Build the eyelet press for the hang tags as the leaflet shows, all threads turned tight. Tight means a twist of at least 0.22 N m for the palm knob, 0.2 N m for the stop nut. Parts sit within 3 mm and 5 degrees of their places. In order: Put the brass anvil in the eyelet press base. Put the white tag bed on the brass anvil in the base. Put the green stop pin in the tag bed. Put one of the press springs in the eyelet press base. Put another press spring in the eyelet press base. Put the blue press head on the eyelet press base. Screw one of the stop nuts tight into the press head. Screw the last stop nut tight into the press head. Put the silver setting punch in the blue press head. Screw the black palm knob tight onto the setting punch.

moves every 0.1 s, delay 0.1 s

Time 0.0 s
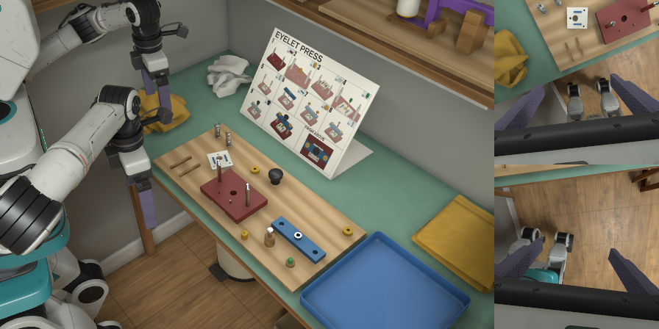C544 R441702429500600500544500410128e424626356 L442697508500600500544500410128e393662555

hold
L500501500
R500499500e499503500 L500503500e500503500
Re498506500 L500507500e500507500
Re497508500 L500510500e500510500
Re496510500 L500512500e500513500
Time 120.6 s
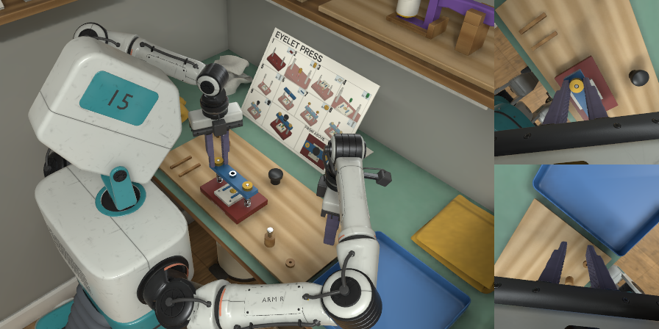C544 R547731429500600500467500406038e541681356 L479733493500600500596500529026e408654515

L500500500500549500500
L500500500500553500500e503514512
L500500500500553500500
L500500500500553500500
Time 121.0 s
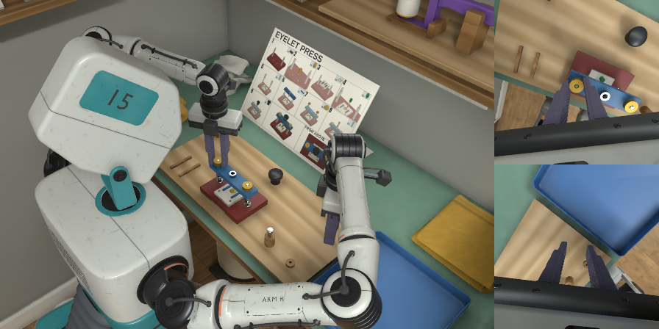C544 R547731429500600501467500406038e541681356 L479733493500600500591500460026e409660520

L500500500501553500500e504513508
L500500500501553500500
L500500500500554501500e505512507
L500500500500554501500
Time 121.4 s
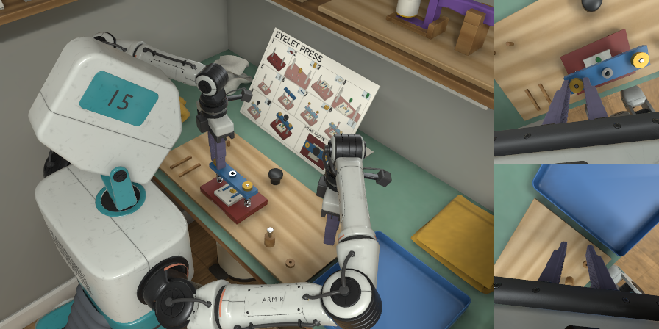C544 R547732429500600500467500406038e541681356 L479733493501600500535500406026e410666524

L501500500501553500500
L501500499501553500500e504511505
L501500499500554500500
L501500499500554500500e504510504
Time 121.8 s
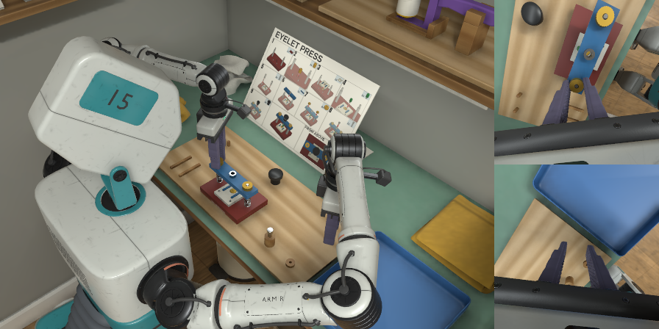C544 R547732429500600500467500406038e541681356 L479733493500600500456500410026e413672527

L500500499500553500500
L500500499500553500500
L500500499500554500500e504510504
L500500499500554500500
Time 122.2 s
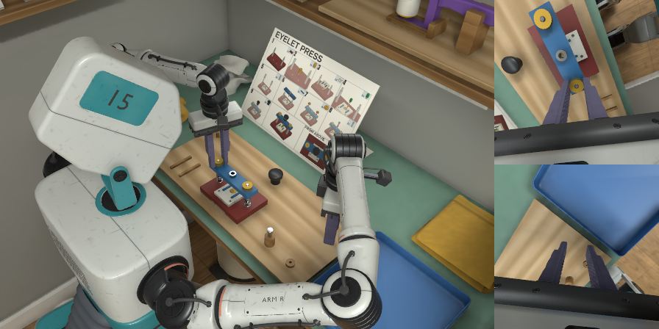C544 R547731429500600500467500406038e541681356 L479733493500600500405500469026e414677529

L500500499500554500500
L500500499500554500500e504509502
L500500499500553500500
L500500499500553500500
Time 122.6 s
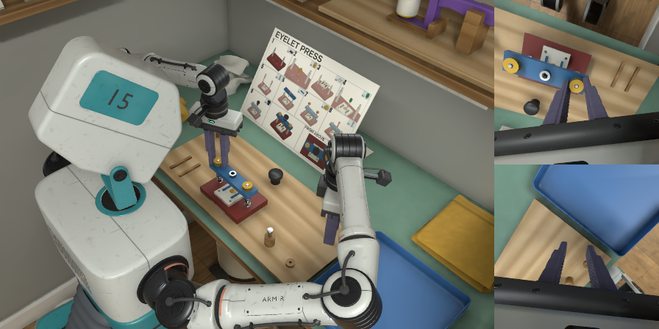C544 R547732429500600500467500406038e541681356 L479733493500600500412500547026e416681531

L500500499500554500500e504507501
L500500499500554500500e499497499
L499500499500554500500
L499500499501553500500e503506501
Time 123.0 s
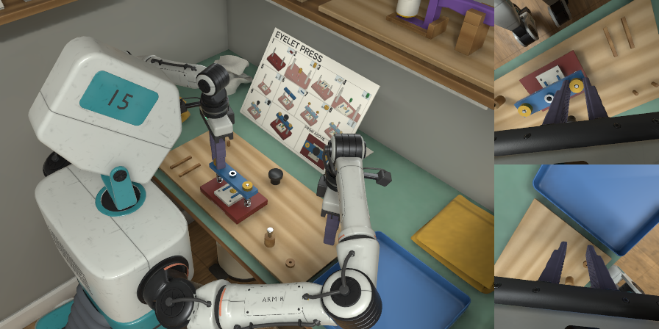C544 R547732429500600500467500406038e541681356 L479733493500600500473500596026e417683531

L499500499501541500500
L499500500500520500500
L499500500500506501500
hold
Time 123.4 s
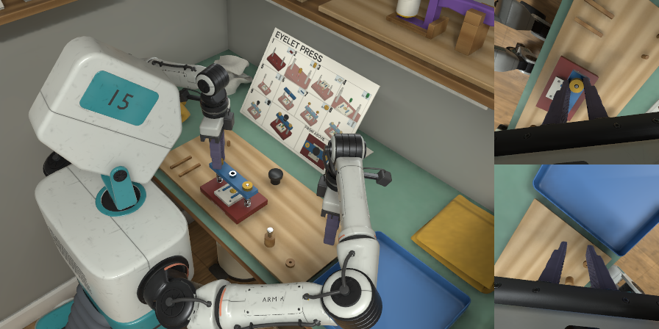C544 R547731429500600500467500406038e541681356 L479733493501600500521500598026e418686532

hold
L499500500500500500510
L499500500500500500508
hold
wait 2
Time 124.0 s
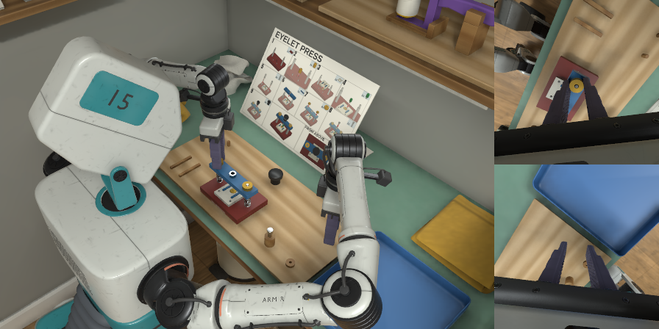C544 R547732429500600500467500406038e541681356 L479733493500600500521500598034e418686532

hold
L501500500500487500500
L501500500500466500500e497491498
L500500500500452500500
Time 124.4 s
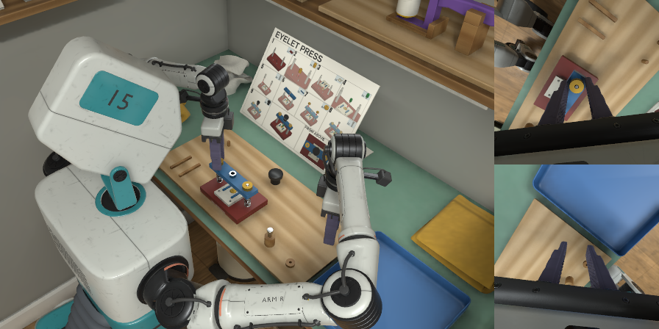C544 R547732429500600500467500406038e541681356 L479733493500600500507500600034e418686532

L500500500500447500500
L500500500500446500500e496489497
L500499500500446500500
L500499500500447500500e495488497
